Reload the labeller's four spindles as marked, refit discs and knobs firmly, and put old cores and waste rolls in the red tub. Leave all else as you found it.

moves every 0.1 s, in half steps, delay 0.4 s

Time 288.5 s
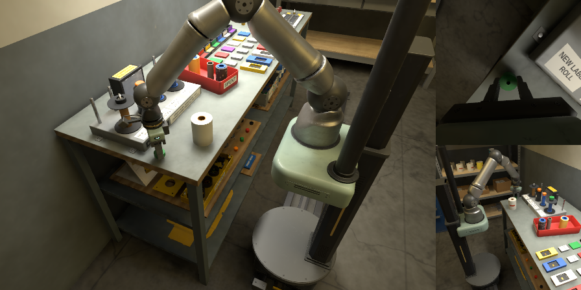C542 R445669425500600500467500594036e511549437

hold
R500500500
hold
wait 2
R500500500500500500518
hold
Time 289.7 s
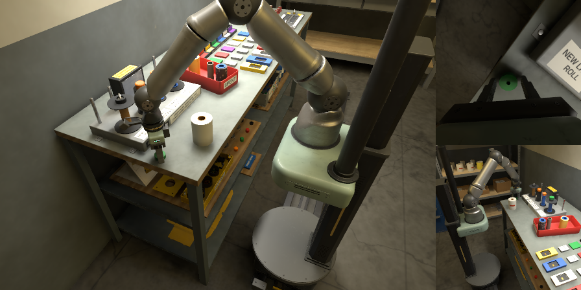C542 R445669425500600500469500595054e510549436

R497448503
R495420506500500500503
R488404513
R478402520
R468406528
R463410534
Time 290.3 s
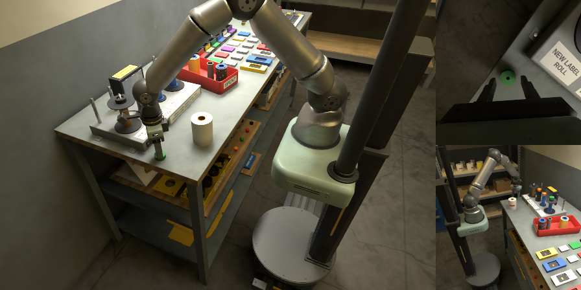C542 R444658426500600500469500595056e515544437

R455418542
R449426548
R444434554
R437442558
R431458564
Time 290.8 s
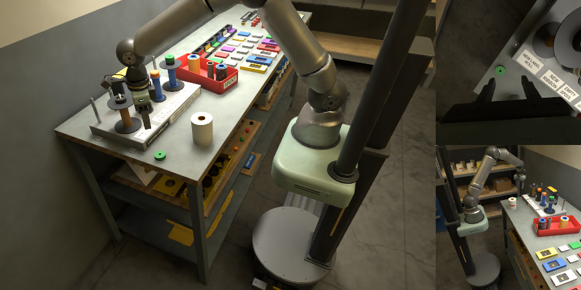C542 R435632434500600500469500595057e519541441

R430476566
R438502557
R453528544
R474550525
R490560510
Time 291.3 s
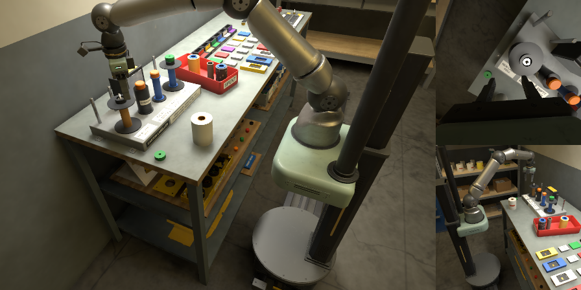C542 R416618452500600500469501595057e508553447

R497550503
R499532501
R500516500
hold
hold
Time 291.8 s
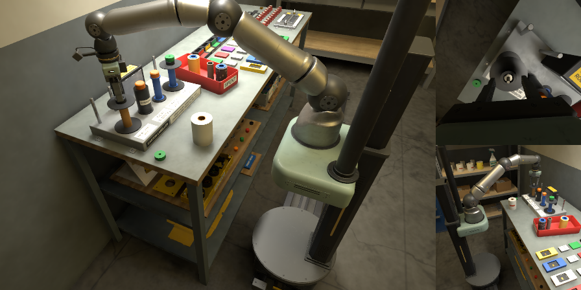C542 R411630457500600500469500595057e501562450

R500500500500500500469
hold
hold
R500500500
hold
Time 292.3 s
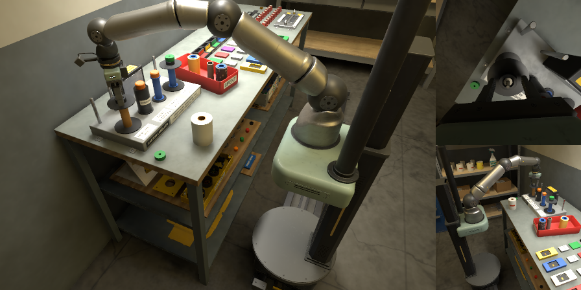C542 R411632457500600500469500595045e501563450

hold
R500482500
R500462500
R504440498
R515428495
R544438489
R570462481
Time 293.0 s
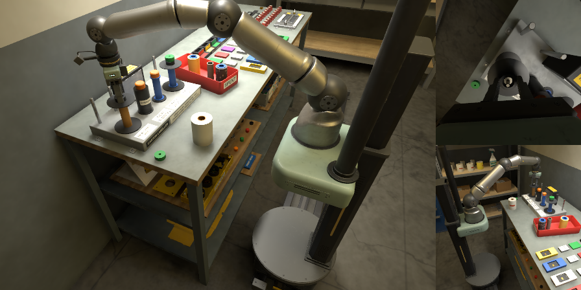C542 R411626457500600500469500595037e501562450

R588494476
R597522476
R594546476
R586562476
R574578479
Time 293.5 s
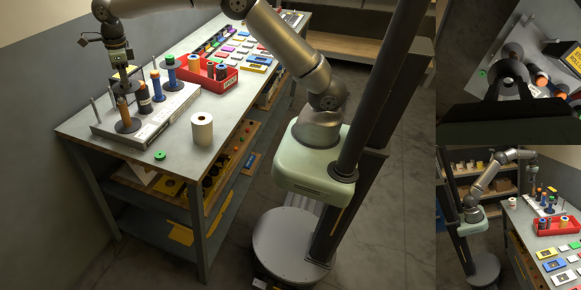C542 R428617453500600500469500595037e515545448

R563588483
R551596487
R541600489
R529604492
R518604495
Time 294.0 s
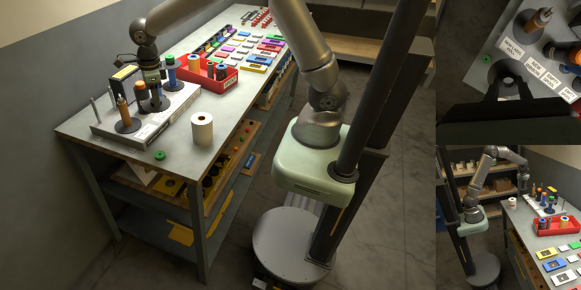C542 R447634448500600500469500595037e528535446

R510590498
R504572498
R503550500
R500530500
R500512500
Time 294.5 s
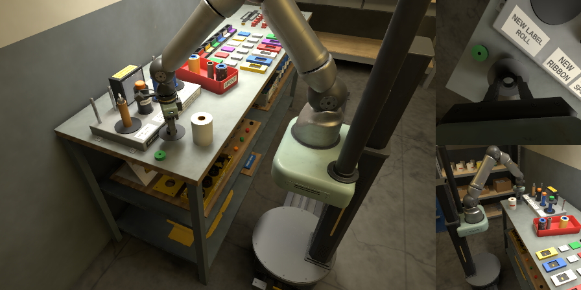C542 R455662446500600500469500595037e520541446

hold
hold
R500500500500500500518
hold
hold
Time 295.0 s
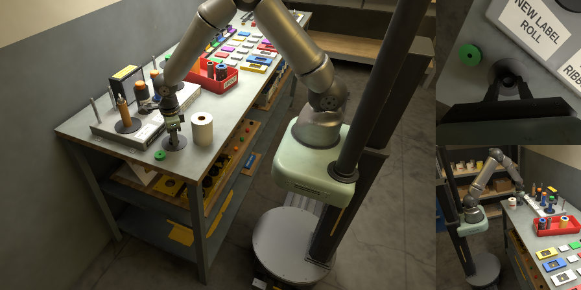C542 R455669446500600500469500595037e516544447

hold
R500492500
R499476501
R496448502500500500495
R489420503
R478404506
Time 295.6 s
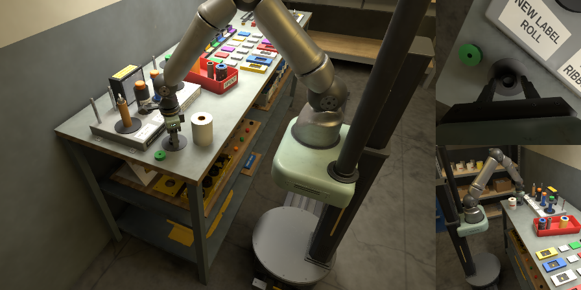C542 R455669446500600500469500595055e516544447

R463402510
R452404513
R444408513
R435416516
R428424518
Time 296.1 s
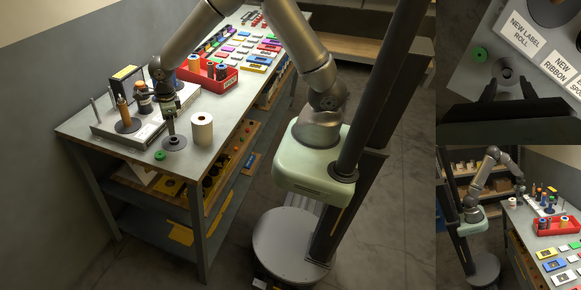C542 R450647447500600500469500595050e524537446

R420432521
R413440522
R413464522
R417492521
R433528516
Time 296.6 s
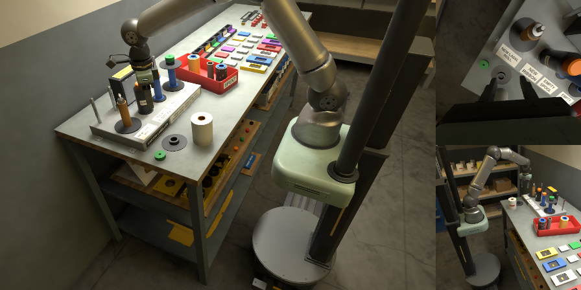C542 R431624452500600500469500595050e519542448

R455566510
R476584505
R492584503
R499568501
R500544500
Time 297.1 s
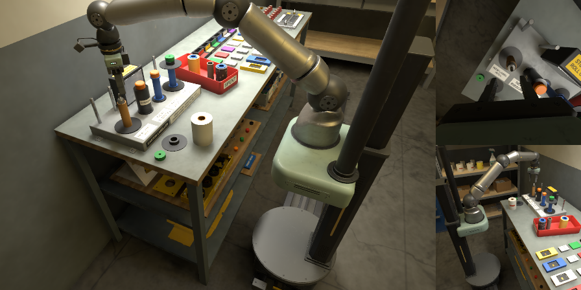C542 R412626457501600500469500595050e502561450

R500522500
hold
hold
R500500500500500500476
hold
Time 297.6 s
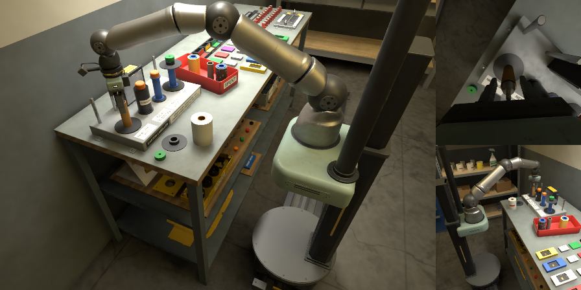C542 R411641457500600500469500595050e500565451

hold
hold
hold
hold
R500482500
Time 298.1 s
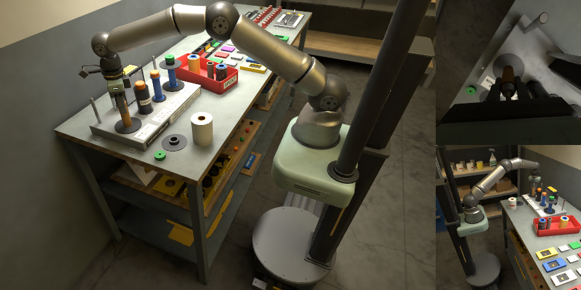C542 R411642457500600500469500595030e500565451

R500460500
R500430500
R500408500
R500394500
R500394500
R502396504500504500500
R507404513500508500500
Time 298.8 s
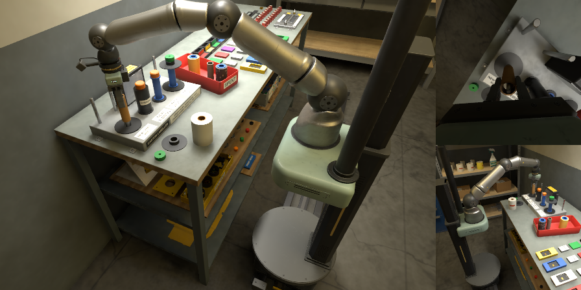C542 R411630457500600500469500595030e501562450

R522420538500512500500
R537438563500516500500
R549456582499518499500
R554472589499518499500
R555486593501518499500
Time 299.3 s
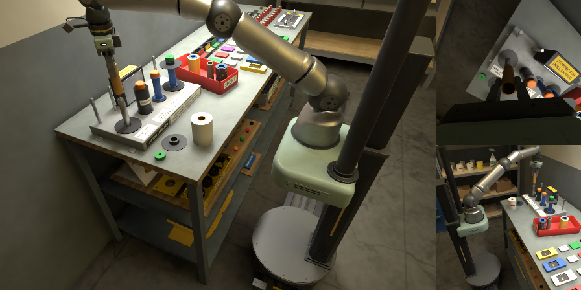C542 R412602459500600500473500596029e501562451

R558494593501518499500
R558502593500518500500
R557508595500518500500
R555512593500518500500
R555516593500516500500
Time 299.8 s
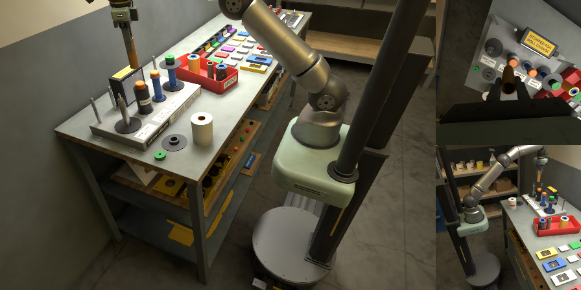C542 R427593482500600500490500599029e514550460

R556520592500516500500
R555524590500518500500
R554530589501518499500
R554534589503518500500
R555538588501518501500
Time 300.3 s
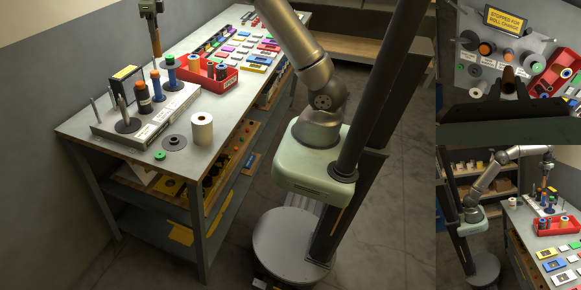C542 R442596508500600499506501600029e524544469

R552542588500518500500
R549550585500518500500
R548556581500518500500
R547560575500518500500
R543568571500518500500
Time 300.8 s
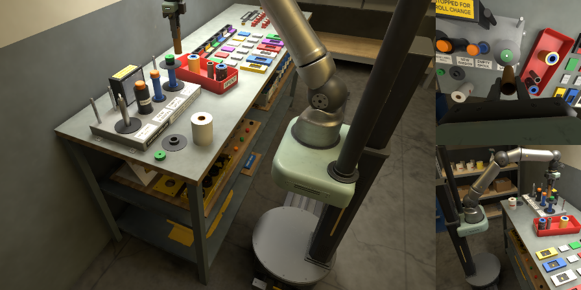C542 R459607535500600500525500597029e529545479

R539578564501516499500
R534586557501516499500
R525594543500518500500
R516598529501518501500
R510588515501512501500
